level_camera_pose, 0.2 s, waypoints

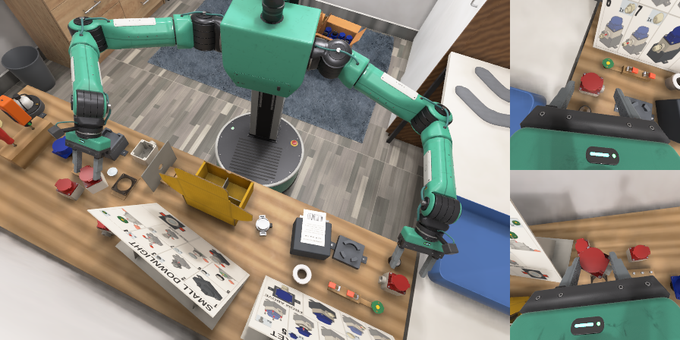R -469 758 386, -23 77 -59, -94 -1 35, 55. L 496 845 132, -18 76 -62, -96 0 29, 77. Base. Camera 964, 4 88 47, 100 -5 0
R383689347477577441406499535055 L624711283482576438404500529077 B500500500

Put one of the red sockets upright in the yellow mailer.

R393686354482577439404499527045
